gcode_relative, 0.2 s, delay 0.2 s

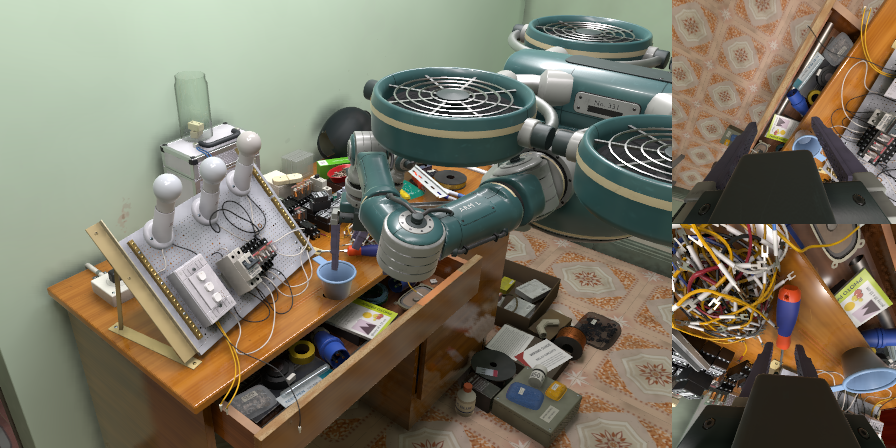R 435 87 154, 29 25 -92, -65 76 0, 32. L 252 304 278, 5 -1 -100, 82 58 4, 80. Camera -317 1025 909, 56 -65 -51, -75 -66 0

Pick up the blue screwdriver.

T1 G91 G1 X2.3 Y1.9 Z-7.6
